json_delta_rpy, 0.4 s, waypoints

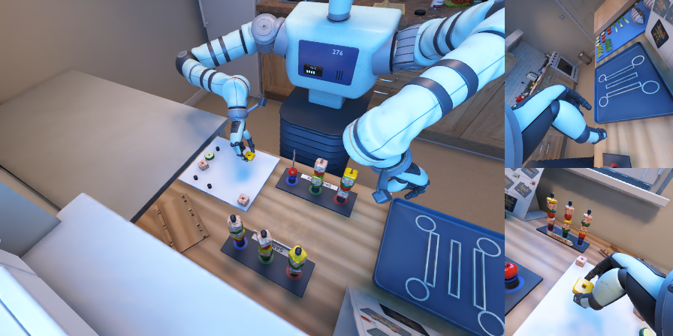R 451 -104 93, 0 42 -91, 100 0 0, 16, tips 13 18 104, 13 57 105, 6 36 57. L 496 294 200, -4 -2 -100, 54 -84 0, 27, tips 13 -12 105, 13 -67 105, 5 -37 62. Base. Camera 857 199 634, -52 -38 -77, -51 86 -8

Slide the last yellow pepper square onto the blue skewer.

{"right": {"position": {"x": -13.6, "y": 69.1, "z": 61.8}, "rotation": {"roll": -0.1, "pitch": 0.1, "yaw": 0.5}, "grip": 0.01, "thumb": {"thumb_x": 0.0, "thumb_y": 8.0, "thumb_z": -1.0}, "index": {"index_x": 1.0, "index_y": -7.0, "index_z": -1.0}, "middle": {"middle_x": 0.0, "middle_y": 1.0, "middle_z": -1.0}}, "left": {"position": {"x": 0.2, "y": 0.6, "z": -0.3}, "rotation": {"roll": -0.1, "pitch": 0.0, "yaw": 0.0}, "thumb": {"thumb_x": 0.1, "thumb_y": 0.4, "thumb_z": 0.0}, "index": {"index_x": 0.0, "index_y": -0.1, "index_z": 0.0}, "middle": {"middle_x": 0.0, "middle_y": 0.0, "middle_z": -0.2}}, "base": {"forward": 0.1, "left": 0.0, "turn_left": 0.0}}
